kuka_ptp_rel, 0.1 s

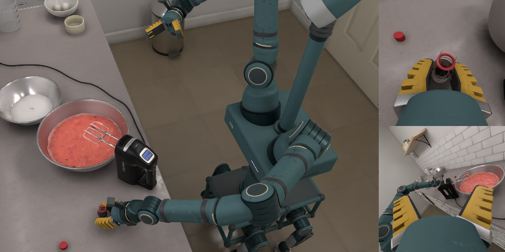R joints 41 -8 -2 125 75 79 73, 414 -311 349, 68 73 -7, 66 -64 -38, 87. L joints 32 64 43 83 100 -7 11, 766 131 36, 69 -47 -55, -56 -83 0, 32. Torso joints 117. Camera 814 836 1332, -27 -58 -77, -93 36 6

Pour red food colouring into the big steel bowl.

L: GRIP(3.4)
